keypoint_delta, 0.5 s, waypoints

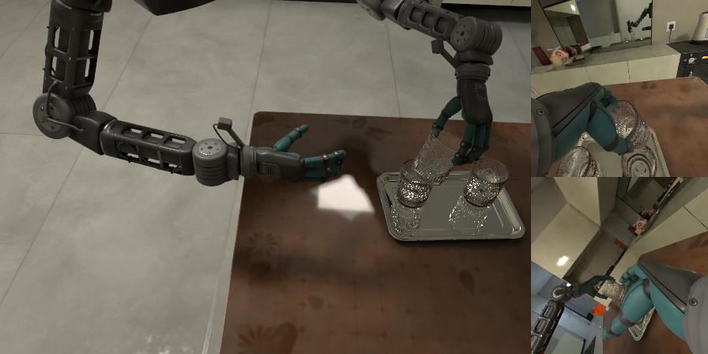R 108 652 719, 78 0 62, 62 -1 -78, 91, tips 15 -6 124, 21 100 125, 4 100 125, -12 100 122. L 367 671 730, -36 92 -18, -29 8 95, 71, tips 15 -6 125, 21 -94 126, 3 -92 125, -13 -89 121. Base. Camera 1623, 0 72 69, 100 0 0

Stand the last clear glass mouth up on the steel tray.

R501500500t500500500i500500501m500500500r500500501 L512495455581513525558525548t501470496i499515501m500509500r500500500 B500500500
